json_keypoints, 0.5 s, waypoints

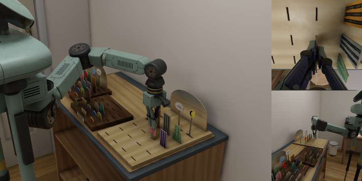R 647 -178 104, 0 0 -100, 99 -16 0, 3. Base. Camera -196 -957 784, 62 66 -42, 73 -68 1
{"arm": {"points": [646.5, -178.8, 223.6, 635.4, -176.6, 103.6, 657.8, -180.2, 103.6]}, "base": [0.0, 0.0, 0.000]}

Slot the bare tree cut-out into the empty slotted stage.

{"arm": {"points": [656.1, 19.6, 243.3, 646.0, 21.0, 123.3, 665.7, 17.2, 123.3]}}
